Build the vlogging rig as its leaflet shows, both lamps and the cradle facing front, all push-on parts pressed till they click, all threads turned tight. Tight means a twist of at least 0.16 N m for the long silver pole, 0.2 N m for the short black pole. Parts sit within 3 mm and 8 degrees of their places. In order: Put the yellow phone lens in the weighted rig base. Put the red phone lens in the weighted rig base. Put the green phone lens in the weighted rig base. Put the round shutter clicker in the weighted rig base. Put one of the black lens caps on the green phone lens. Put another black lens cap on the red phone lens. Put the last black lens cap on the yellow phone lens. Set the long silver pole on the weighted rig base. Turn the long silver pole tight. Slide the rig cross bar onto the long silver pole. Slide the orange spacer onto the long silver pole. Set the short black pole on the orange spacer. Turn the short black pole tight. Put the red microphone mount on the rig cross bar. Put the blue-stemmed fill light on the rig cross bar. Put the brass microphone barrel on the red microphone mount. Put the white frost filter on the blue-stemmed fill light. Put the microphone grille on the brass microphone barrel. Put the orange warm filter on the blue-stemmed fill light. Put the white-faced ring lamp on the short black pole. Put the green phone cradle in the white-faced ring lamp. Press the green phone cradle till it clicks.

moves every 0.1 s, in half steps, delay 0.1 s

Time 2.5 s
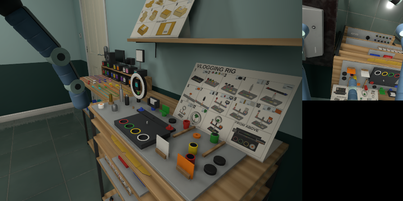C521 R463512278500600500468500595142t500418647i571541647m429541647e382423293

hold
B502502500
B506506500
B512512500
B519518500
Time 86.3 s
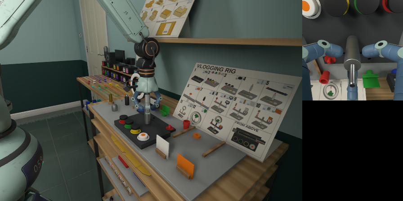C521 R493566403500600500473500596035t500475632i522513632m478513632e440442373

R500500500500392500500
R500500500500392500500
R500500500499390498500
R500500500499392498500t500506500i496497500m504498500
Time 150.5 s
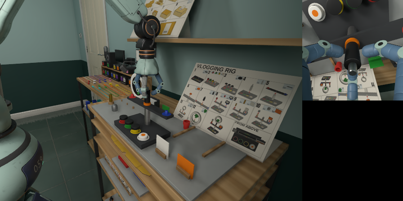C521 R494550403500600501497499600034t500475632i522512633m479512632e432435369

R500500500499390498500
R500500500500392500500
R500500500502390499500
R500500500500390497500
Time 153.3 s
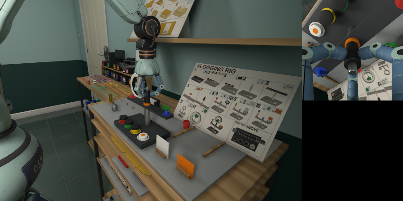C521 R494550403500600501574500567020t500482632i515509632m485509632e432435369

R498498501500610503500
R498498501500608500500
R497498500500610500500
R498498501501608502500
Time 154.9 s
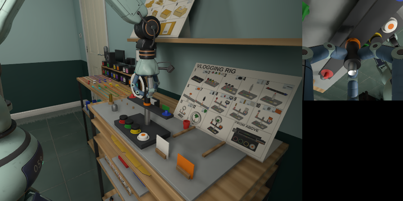C521 R494550403499600502425500434020t500482632i515509632m485509632e432435369

Rt500497500i503502500m498502500
R500498500500492500500t500495500i504503500m496502500
R500498500500454500500t500494500i505503500m495503500
R500500500500414500500t500496500
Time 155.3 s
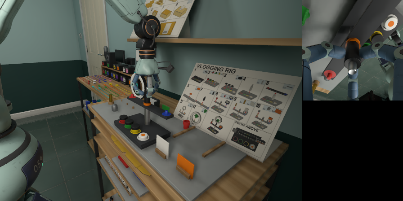C521 R494549403499600501434501425029t500477632i519511632m481511632e432435369

R500502500499396498500m497501500
R500500500500392497500
R500500500502390499500t500500501
R500500500500390500500
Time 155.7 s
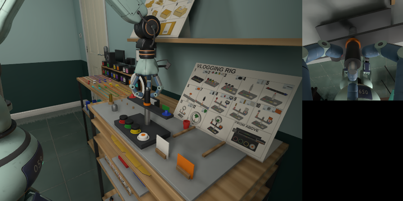C521 R494550403499600501509501400034t500475632i522512633m478512632e432435369

R500500500499392498500
R500500500499392498500
R500500500500392500500
R500500500500392500500
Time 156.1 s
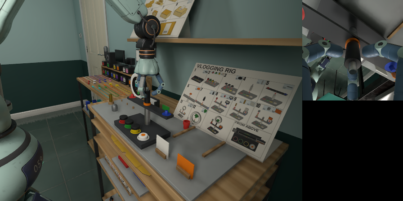C521 R494550403499600501579501439034t500475633i522512633m478512632e432436369

R500500500502390499500
R500500500502392499500
R500500500499392498500
R500500500499392498500
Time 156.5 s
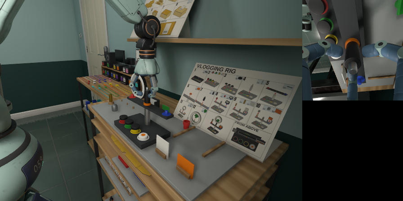C521 R494550403500600501599500517034t500475633i522512633m478512632e432435369

R500500500500390500500
R500500500500392500500
R500500500500392497500
R500500500500390497500
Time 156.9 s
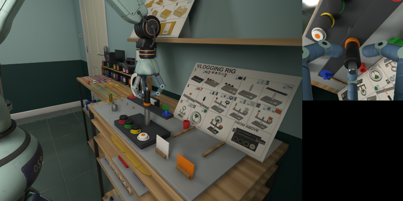C521 R494550403500600501555499584034t500475633i522512633m478512632e432435369

R500500500500390500500
R500500500500392500500
R500500500499390498500
R500500500500392497500
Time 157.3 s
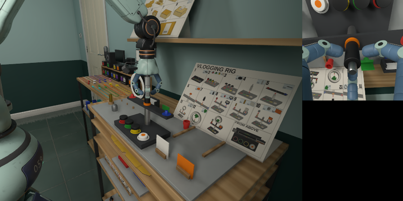C521 R494550403500600501475499597034t500475633i522512633m478512632e432435369

R500500500502390499500
R500500500499392498500
R500500500499392498500
R500500500499390498500t500505500i496498500m504498500
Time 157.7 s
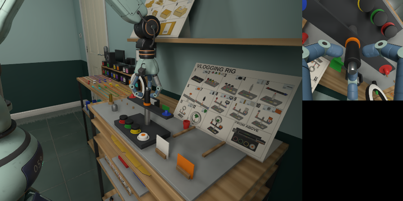C521 R494550404500600501412499547034t500475633i522512633m478512632e432435369

R500500500502392499500
R500500500502398499500t500505500i496498500m504498500
R500500500499436498500t500504500i495497500m504498500
R500500500500478500500m504498500
